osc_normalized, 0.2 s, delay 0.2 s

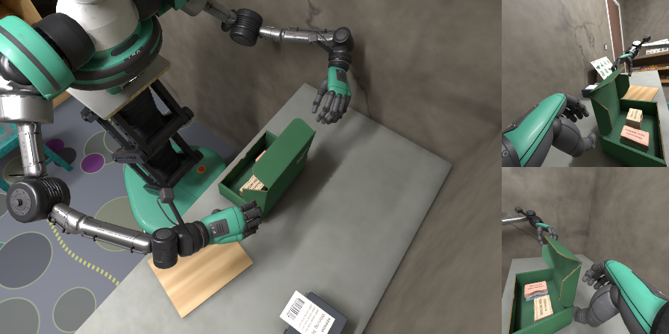R 563 -125 999, -11 60 -79, 70 61 37, 51, tips 15 14 124, 21 80 125, 4 80 126, -12 78 121, -28 80 109. L 559 248 998, -5 -58 -81, -68 62 -40, 37, tips 16 -25 123, 21 -75 125, 4 -79 125, -12 -79 121, -27 -81 110. Base. Camera 754 -345 1755, -28 38 -88, 80 61 1

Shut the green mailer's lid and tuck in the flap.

[0.073, 0.049, -0.013, 0.125, 0.305, -0.056, 0.22, 0.000, 0.025, 0.000, 0.000, -0.018, 0.000, 0.000, -0.020, 0.000, 0.000, -0.017, 0.000, -0.001, -0.011, 0.000, 0.077, -0.051, -0.018, -0.138, 0.326, 0.067, 0.30, 0.000, 0.000, 0.000, 0.000, 0.006, 0.002, 0.000, 0.019, 0.002, 0.000, 0.025, 0.000, -0.003, 0.014, -0.001, 0.000, 0.000, 0.000]
